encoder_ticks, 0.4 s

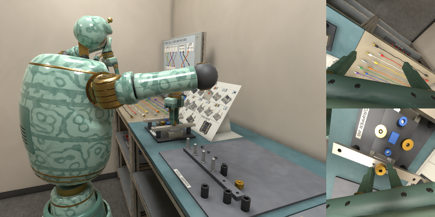R joints 114 41 -102 115 -114 100 -66, 455 -166 89, 0 -1 -100, 96 29 0, 31. L joints 155 70 -107 128 157 -123 101, 378 299 273, 21 0 -98, -1 100 0, 110. Torso joints 254. Base. Camera -214 -864 388, 63 74 -24, 76 -65 0
3345,2520,884,3354,754,3184,1300,31,3813,2840,829,3500,3837,654,3192,110,254,0,0,2048

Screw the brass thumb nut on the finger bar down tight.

3342,2520,886,3353,751,3186,1325,0,3812,2839,829,3500,3836,654,3192,110,254,0,0,2048
